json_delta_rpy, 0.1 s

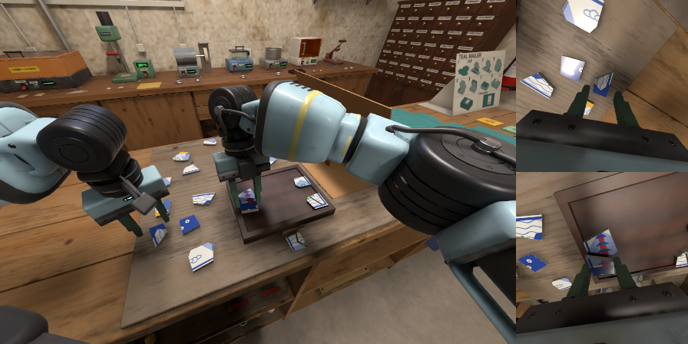R 489 86 67, -22 -13 -97, 50 -87 0, 41. L 393 276 60, 1 1 -100, -76 65 0, 43. Base. Head 10 41. Camera 230 15 387, 74 13 -66, 17 -99 0

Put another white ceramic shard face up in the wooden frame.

{"right": {"grip": 0.29}}
